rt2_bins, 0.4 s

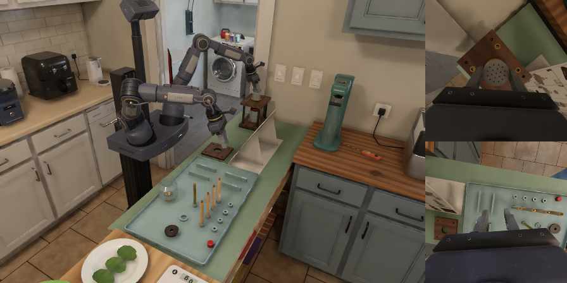R 603 -181 1137, 35 9 -93, 26 -97 0, 36. L 454 572 1120, 27 26 -93, 71 -71 0, 57. Base. Camera 1093 -1195 1817, -41 75 -51, 87 49 2

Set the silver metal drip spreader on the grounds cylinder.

0 128 128 128 128 128 128 172 128 128 122 128 128 128 137 128 128 128
